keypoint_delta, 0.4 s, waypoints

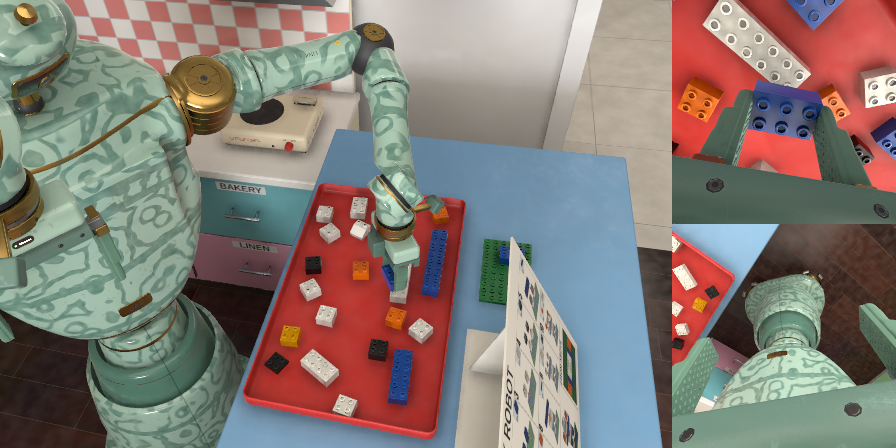R -315 491 375, 0 100 0, -80 0 -60, 110. L 54 882 701, 0 100 -1, 31 0 -95, 46. Base. Camera 964, -4 73 69, 100 6 0

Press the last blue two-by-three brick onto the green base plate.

R500500500 L597507509519500524481500478 B500500500
